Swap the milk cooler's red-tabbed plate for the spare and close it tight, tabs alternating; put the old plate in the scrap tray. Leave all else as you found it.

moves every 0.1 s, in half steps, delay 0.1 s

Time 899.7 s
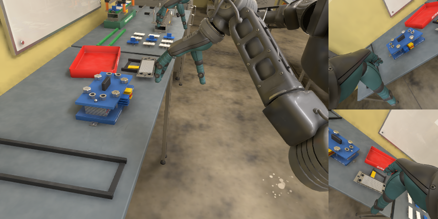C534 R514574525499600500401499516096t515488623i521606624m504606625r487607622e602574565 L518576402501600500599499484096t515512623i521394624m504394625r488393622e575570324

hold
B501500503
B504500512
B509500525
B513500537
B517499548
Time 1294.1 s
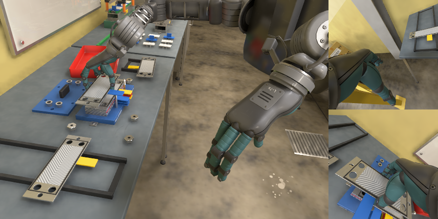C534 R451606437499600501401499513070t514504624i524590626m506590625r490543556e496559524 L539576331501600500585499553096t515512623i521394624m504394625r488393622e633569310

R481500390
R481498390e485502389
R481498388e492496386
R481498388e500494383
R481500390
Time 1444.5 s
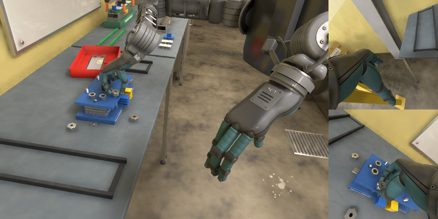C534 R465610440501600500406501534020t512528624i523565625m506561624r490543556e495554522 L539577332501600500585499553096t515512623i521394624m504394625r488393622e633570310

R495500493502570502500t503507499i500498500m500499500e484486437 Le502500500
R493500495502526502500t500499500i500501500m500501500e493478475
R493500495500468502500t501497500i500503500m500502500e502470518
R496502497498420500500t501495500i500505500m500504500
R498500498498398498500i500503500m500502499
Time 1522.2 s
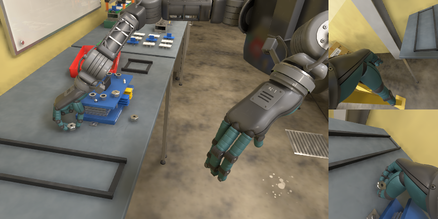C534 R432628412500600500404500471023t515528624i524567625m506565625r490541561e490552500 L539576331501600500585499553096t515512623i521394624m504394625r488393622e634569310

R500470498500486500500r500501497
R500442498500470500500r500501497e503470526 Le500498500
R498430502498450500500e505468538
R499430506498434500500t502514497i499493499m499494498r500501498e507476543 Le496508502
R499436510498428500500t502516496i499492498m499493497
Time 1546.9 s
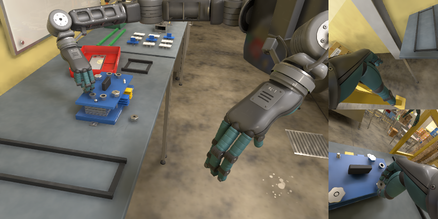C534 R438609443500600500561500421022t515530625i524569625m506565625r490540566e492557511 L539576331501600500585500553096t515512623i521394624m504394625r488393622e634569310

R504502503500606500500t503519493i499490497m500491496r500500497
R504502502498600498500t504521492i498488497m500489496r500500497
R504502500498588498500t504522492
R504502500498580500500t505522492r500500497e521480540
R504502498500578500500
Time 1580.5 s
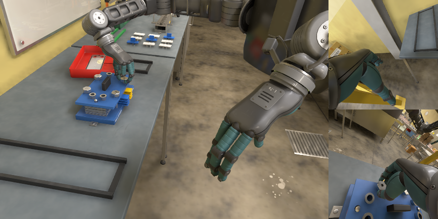C534 R469610464501600500587499451022t515527624i524565626m506563625r490540561e504553539 L539576331501600500585499553096t515512623i521394624m504394625r488393622e634569310

Rt503521493i498486495m499490496
Rt503524493i498485495m499489496r500501497
R500502502500520502500t503525492i498484495
R500502504502562502500
R500502504502594500500r499501499
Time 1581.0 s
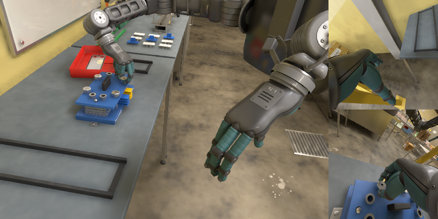C534 R469610464500600500581500441020t514528624i525564626m505562625r490541557e504553540 L539576331501600500585500552096t515512623i521394624m504394625r488393622e634569310

R500502504500606498500
R500502504500606500500t507524492r500501499
R502502502500602500500
R502502502500596500500
R504504502500586500500
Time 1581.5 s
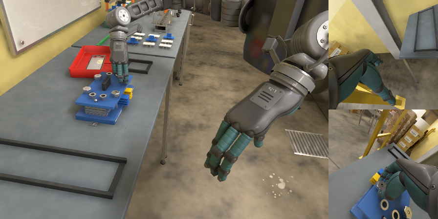C534 R468610465500600500501500400020t513528624i525564626m505562625r490542556e519551557 L539576331501600500585499552096t515512623i521394624m504394625r488393622e634569310

R504504500500580500500i496484494r500501500
R504504500500576498500
R506504499500574498500
R506504499502574500500
R506504499502578500500
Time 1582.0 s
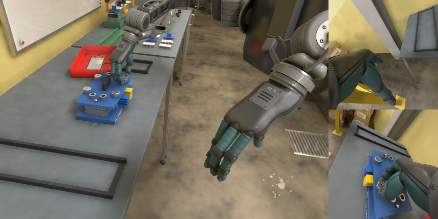C534 R468610465500600500436500424020t514528624i524564626m505562625r490543556e527549562 L539576331501600500585499552096t515512623i521394624m504394625r488393622e634569310

R506504497502584500500
R506504497502590500500t507525491i497483494m501492496
R504506498502598500500
R504506498502604500500e426514436 Le500498500
R503504496502608500500
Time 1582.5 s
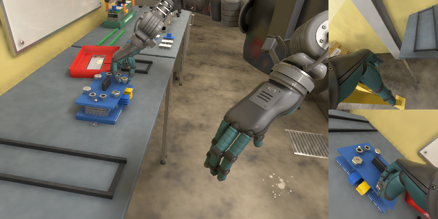C534 R468610465500600500400500495020t514528624i525564626m506561624r490543556e520551557 L539576332501600500585499552096t515512623i521394624m504394625r488393622e633569310

R502504496502610500500
R500504496504610500500
R500504496504606500500t506521494i497487496m499494499e441514412
R500504496502572500500t503509499i499495499m500498500
R498502496502526500500t501499500i500501500m500501500
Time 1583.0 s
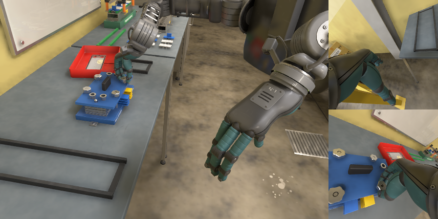C534 R469610465500600500438500578021t513527624i524564626m506562625r490543556e502555536 L539576331501600500585499553096t515512623i521394624m504394625r488393622e634569310

R498504498500468500500t501497500i500503500m501503499
R500504498498420500500t501496500i500506500m500505500
R500502498498396500500t502496499i500508499m500508500r500498504
R498502496498390500500t501498500i500506500m501511502r500497506
R500504496498390498500i499503500m501512502r500497507
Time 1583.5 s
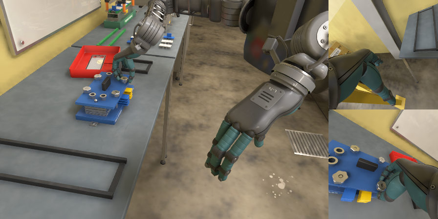C534 R469610465500600500407500538031t514522624i524571625m506566624r490542558e507554543 L539576331501600500585499552096t515512623i521394624m504394625r488393622e634569310

R502500498498390498500i499500500r500499505
R502498500496396500500t500501500m500500501r500500504
R500498500496404500500i500499500m500498500
R500498500496412500500m500497500
R500498496496418500500r500500501
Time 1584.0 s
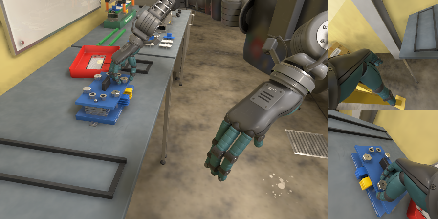C534 R469611465500600501414501449034t515522624i524572625m506570625r490540565e524550560 L539576332501600500585499552096t515512623i521394624m504394625r488393622e634569310

R498498496496422500500
R496498500498426500500
R496498502498426500500
R500498498498426500500
R500500498498420500500
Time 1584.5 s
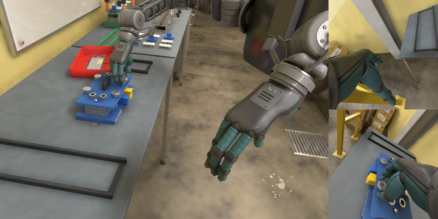C534 R469610465500600500468500405034t515522624i524571625m506571625r490540566e526549562 L539576331501600500585499553096t515512623i521394624m504394625r488393622e634569310

R500500498498412500500
R500500500498404500500e444510456
R500500500500396502500
R500500498500392502500t500504500i500495500m500495500e434506433
R500500498500392500500
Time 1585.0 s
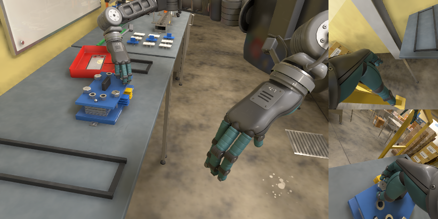C534 R469610465500600500550500414034t515522624i524571625m506571625r490540566e514552552 L539576331501600500585499553096t515512623i521394624m504394625r488393622e634568310

R500498500500412500500t500504500i500495500m500495500
R500500500500452500500t500504500i500495500m500495500
R500502502t500504500i500500499m500495500
Rt500500499i500498500m500499500
Rt501509498i499495499m500496498r500500499
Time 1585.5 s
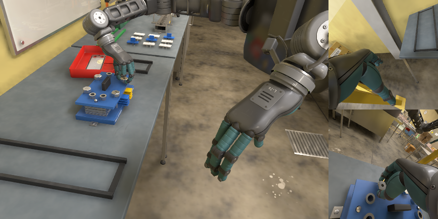C534 R469610465500600500586500449024t515526625i524567625m506565626r490540566e504553540 L539576331501600500585499552096t515512623i521394624m504394625r488393622e634569310

R500502502502520500500t502518495i499489498m500491496r500500497
R500502502502562500500t502519495i498490497
R500502502500594500500r500500497
R500502502500606500500t503520494i498490497m499490496r500500497
R500502502500606500500t503522492i498488496m499489495
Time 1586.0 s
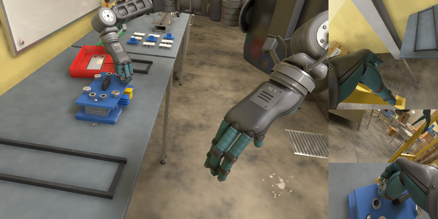C534 R469610465500600500553500415022t514528624i524565625m507565625r490540563e510553547 L539576331501600500585499552096t515512623i521394624m504394625r488393622e634569310

R500502502500602500500t504523492m499488495r500500497
R500502500500596500500r500500497
R502502500500586500500
R502502500500578500500r500501497e533498522
R502502500500574500500
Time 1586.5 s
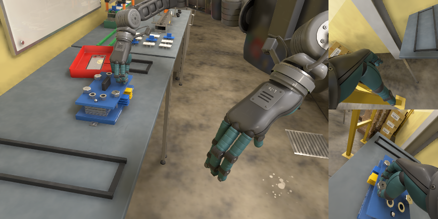C534 R469610465500600500469500405021t515528624i524565625m506564625r490540558e524549561 L539576331501600500585499553096t515512623i521394624m504394625r488393622e634569310

R502502500502574500500
R502504500502574500500t503523492r500501499
R502504500502576500500
R502504500502580500500
R502504500502586500500
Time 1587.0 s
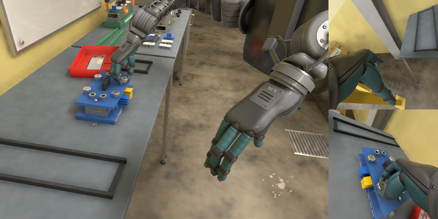C534 R469610465500600500416500446021t515528624i524565625m506564625r490542556e527549562 L539576331501600500585499553096t515512623i521394624m504394625r488393622e633569310

R502504500502594500500e440512457
R500504500502602500500 Le498502502
R500504500504606500500e420510423 Le496506502
R500504502504608500500
R500502502504610500500
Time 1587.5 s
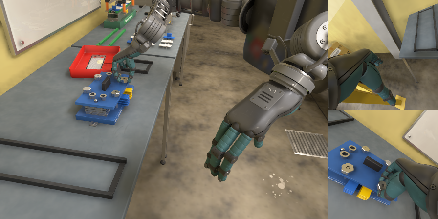C534 R469610465500600499405500532021t515528624i524565625m506563625r490542556e512553550 L539576331501600500585499553096t515512623i521394624m504394625r488393622e633570310

R500504502504608498500t503521494i499490497m500492497r500501500
R500504502504574498500t502509498i500496499m499496499
Rt501500500i500501500m500501500r500499500
R500502502502474498500t501498500i499504500m500503500r500499500
R500504502500426498500t501496500i499506500m500505500
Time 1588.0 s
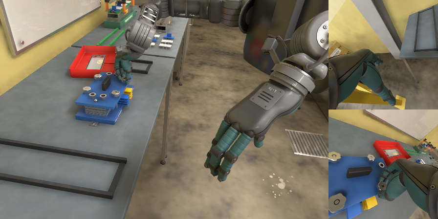C534 R469610465499600499440500580024t513526624i524565625m506564625r490542556e500556534 L539576331501600500585499552096t515512623i521394624m504394625r488393622e633570310

R500502502500400498500t501496500i500506500m500507500r500499504
R498502500498392500500m501510501r500499505
R498504496498390498500t501499500m502513502r500499505
R500504498498392498500m502508502r500499506
R502500500498396500500m501501501
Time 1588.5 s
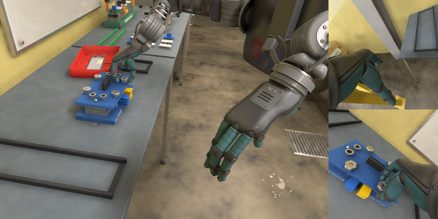C534 R469611465500600500400500502035t515522624i524571625m506573625r490541561e514553551 L539576331500600500585499552096t515512623i521394624m504394625r488393622e633570310

R502498502496402500500m500497500r500500504
R500498500496408500500
R498498498496416500500
R496498498498422500500
R496498500498424500500
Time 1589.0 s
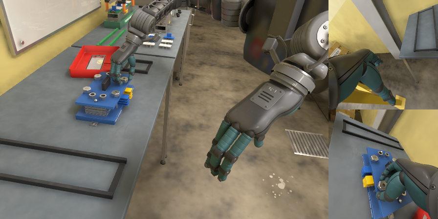C534 R469611465500600500431500427034t515522624i524571625m507571625r490540566e527549562 L539576331501600500585499553096t515512623i521394624m504394625r488393622e633570310

R498498500498424500500
R500500500498424500500
R500500500498418500500
R500500498498410500500
R500498498500404502500e444510454 Le498500500
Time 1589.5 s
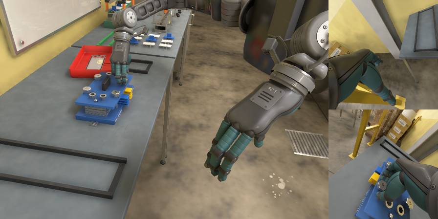C534 R469611465501600500496500400034t515522624i524571625m507571625r490540566e523550560 L539576331501600500585499553096t515512623i521394624m504394625r488393622e633570310

R500500498500398502500m500499500
R500498500498394500500t500504500i500496500m500495500
R502502500500394500500
R500500500500420500500t500504500m500495500
R500502500500462500500t500504500i500496500m500495500e479498472
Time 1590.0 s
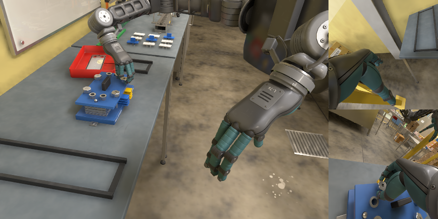C534 R469610465500600500578500437028t515525624i524568625m507567625r490540566e508553545 L539576331501600500585499553096t515512623i521394624m504394625r488393622e633570310

Rt500499500m499500500
Ri500496500m500501500
Rt500506499i499498500m500496499
R498500500502528500500t501515496i499495498m500491497r500500497
R498500500502568500500t501513497m500493497
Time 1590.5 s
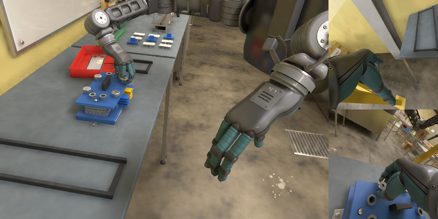C534 R469611465500600500582500443025t515526624i524566625m506566625r490540566e505553541 L539576331501600500585499553096t515512623i521394624m504394625r488393622e633570310

R500502502502596500500t501513497i499494498m499493497r500500497
R500500502500606500500t501513497r500500497
R500500502500604500500t502515496i499493498m499491497r500500497
R500500502500598500500t502516496i499492498m500490497
R500500500500592500500t502518495i499491498r500500497
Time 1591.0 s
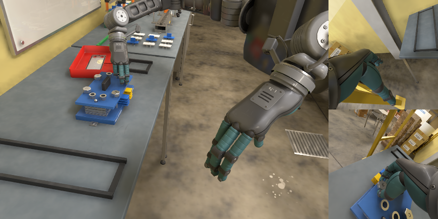C534 R469611465500600501509501400023t515528624i524566625m506566625r490541561e518551556 L539576331501600500585499552096t515512623i521394624m504394625r488393622e633570310

R500500500500584500500
R502500500500578500500m500490496r500501497
R502502500500576500500t502517495
R502502500500576500500
R502502500502576500500r500501499
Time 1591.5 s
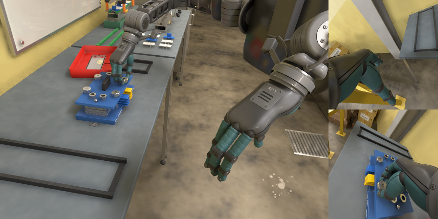C534 R469611465500600500439500421022t515528624i524566625m506565625r490541557e527549562 L539576331501600500585499553096t515512623i521394624m504394625r488393622e633570310

R502502500502580500500
R502502500502588500500
R500504500502594498500
R500504500502600498500e431514446
R500502500504606500500
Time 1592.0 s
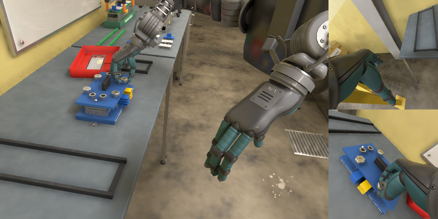C534 R469611465500600499401500487022t515528624i524565625m507565625r490542556e521551558 L539576331501600500585499553096t515512623i521394624m504394625r488393622e633570310

R500502500504608500500e422514419
R500502500504608500500
R498502502504608500500e437510411
R500504504504588498500t503511497i499497499m499495498
R505506507504550498500t502501500i500502501m499499500
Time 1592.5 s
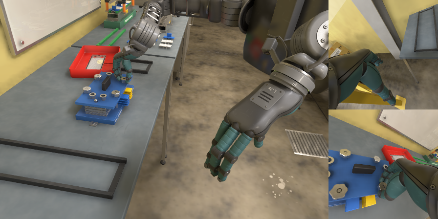C534 R468610464498600499432500574022t513527624i524563625m508565625r490542556e503554538 L539576331501600500585500553096t515512623i521394624m504394625r488393622e633570310

R505506505502498496500t501498500i500504501m499501500
R502504504500446496500t499497500i501506500m499504500
R502504502500410496500t499497500
R500504500500396498500
R498506498498394498500m501508501
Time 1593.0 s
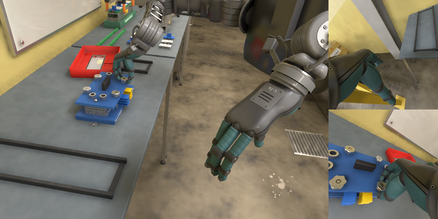C534 R469610465499600500413499549029t515523624i524569625m506564624r490542556e505554541 L539576332501600500585499552096t515512623i521394624m504394625r488393622e633570310

R500506500498394498500m501507501
R502502502498396498500m501503500r500499504
R500500502498400498500i499501500m500501500r500499505
R500498500498406498500r500499505
R498498500496414500500r500499504
